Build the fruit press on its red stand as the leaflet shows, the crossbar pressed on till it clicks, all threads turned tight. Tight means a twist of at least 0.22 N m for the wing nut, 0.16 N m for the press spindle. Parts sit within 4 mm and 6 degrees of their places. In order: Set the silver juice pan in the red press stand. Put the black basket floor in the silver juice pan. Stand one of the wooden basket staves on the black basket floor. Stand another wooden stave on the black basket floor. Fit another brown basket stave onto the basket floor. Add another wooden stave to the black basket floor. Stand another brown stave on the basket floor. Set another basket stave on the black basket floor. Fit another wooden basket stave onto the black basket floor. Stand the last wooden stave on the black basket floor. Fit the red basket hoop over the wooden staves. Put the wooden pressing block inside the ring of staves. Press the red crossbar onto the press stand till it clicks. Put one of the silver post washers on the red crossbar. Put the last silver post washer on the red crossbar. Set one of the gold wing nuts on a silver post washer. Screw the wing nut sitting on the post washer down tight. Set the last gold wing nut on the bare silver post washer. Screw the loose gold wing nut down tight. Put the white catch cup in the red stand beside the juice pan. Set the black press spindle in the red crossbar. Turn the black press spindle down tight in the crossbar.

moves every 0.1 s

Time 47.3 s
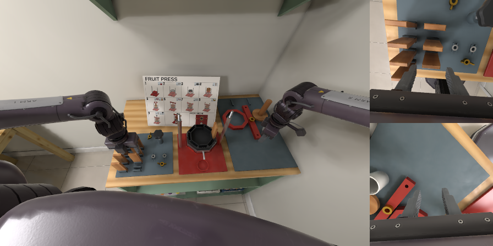C554 R599652336500600500435500424040e616545273 L442647315500600500600500507056e382547283 E511554

L500509497
L501514497e502507505
L501518498
L500517499
L500513500
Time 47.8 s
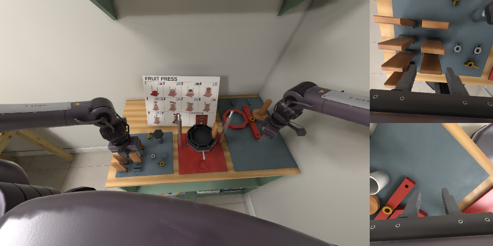C554 R599652336500600500435500424040e616545273 L442653314500600500600500507056e384550285 E511554

L500508499
hold
hold
L500499499501500500473
L500499499
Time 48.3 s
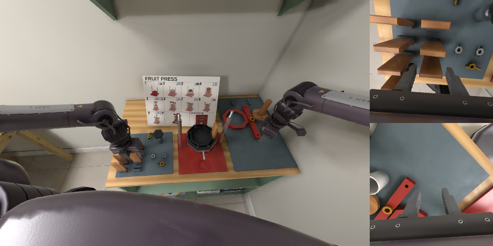C554 R599652336500600500435500424040e616545273 L442656314500600500600500507056e384550286 E511554

L500499499500500500500
hold
hold
hold
hold
hold
